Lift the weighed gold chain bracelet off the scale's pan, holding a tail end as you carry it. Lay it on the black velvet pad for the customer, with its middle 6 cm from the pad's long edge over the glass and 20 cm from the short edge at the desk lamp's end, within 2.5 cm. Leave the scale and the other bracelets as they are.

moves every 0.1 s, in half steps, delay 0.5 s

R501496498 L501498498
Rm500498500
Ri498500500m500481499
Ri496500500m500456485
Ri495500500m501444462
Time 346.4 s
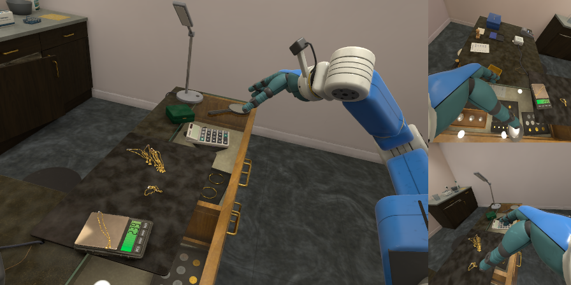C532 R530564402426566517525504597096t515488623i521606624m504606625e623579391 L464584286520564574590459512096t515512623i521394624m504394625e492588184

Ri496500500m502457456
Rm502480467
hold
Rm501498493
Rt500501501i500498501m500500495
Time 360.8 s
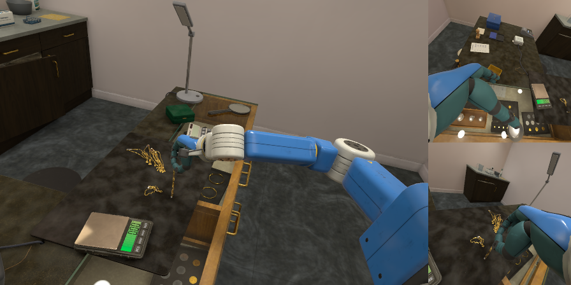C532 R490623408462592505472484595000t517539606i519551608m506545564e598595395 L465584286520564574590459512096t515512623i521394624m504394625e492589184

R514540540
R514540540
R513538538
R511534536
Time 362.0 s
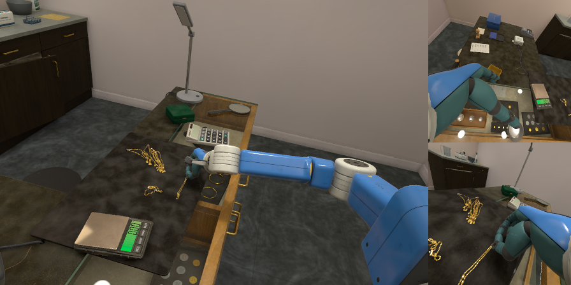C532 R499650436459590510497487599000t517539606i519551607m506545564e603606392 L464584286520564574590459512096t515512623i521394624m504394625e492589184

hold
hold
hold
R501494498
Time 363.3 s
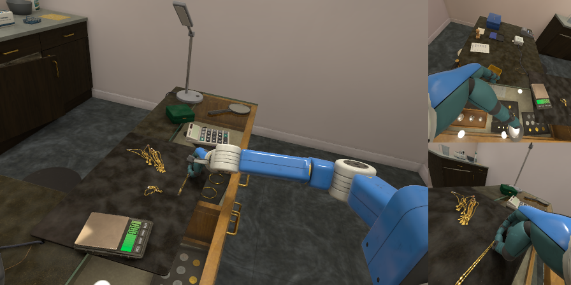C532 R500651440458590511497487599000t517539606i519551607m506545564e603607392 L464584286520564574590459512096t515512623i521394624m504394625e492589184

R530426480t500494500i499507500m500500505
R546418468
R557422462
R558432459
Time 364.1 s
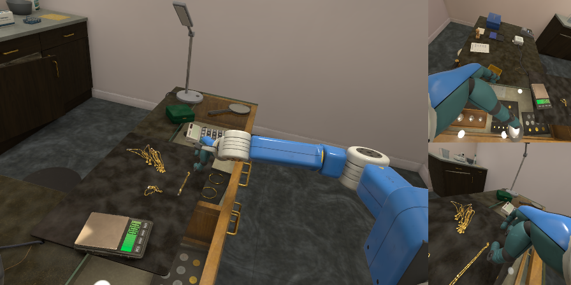C532 R505636436458590511497487599024t517520607i516574608m506544574e610596394 L464584286520564574590459512096t515512623i521394624m504394625e492589184

hold
R501496498502500500500
hold
hold
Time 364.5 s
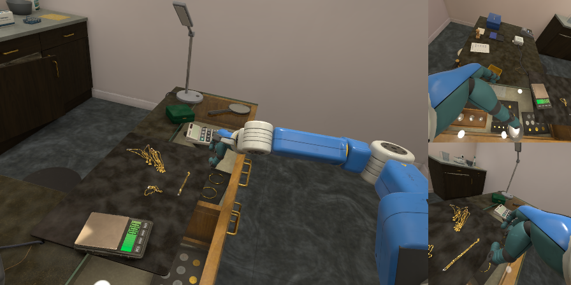C532 R515625430458590511497487599025t517519606i516575608m506544574e620591392 L464583286520564574590459512096t515512623i521394624m504394625e492588184

hold
hold
hold
hold
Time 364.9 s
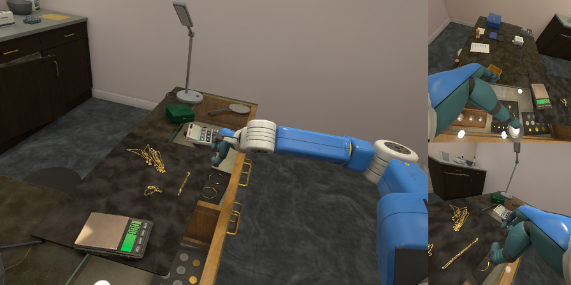C532 R515625429459590511497486599025t517519606i516575608m506544574e620591392 L464584286520564574590459512096t515512623i521394624m504394625e492589184

hold
R501496498
hold
hold
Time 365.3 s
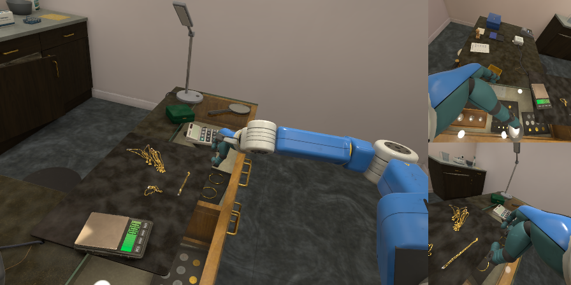C532 R516625429459590511497486599025t517519606i516575608m506544574e620591392 L464584286520564574590459512096t515512623i521394624m504394625e492589184

hold
hold
hold
hold
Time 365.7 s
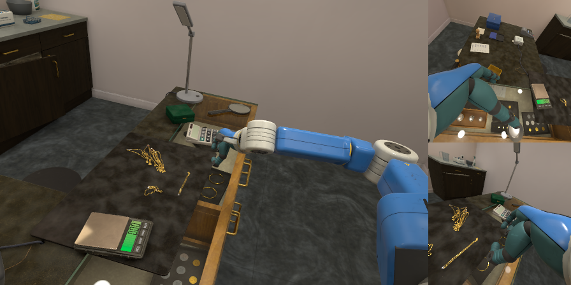C532 R516625429459590511497486599025t517519606i516575608m506544574e620591392 L464584286520564574590459512096t515512623i521394624m504394625e492589184

done
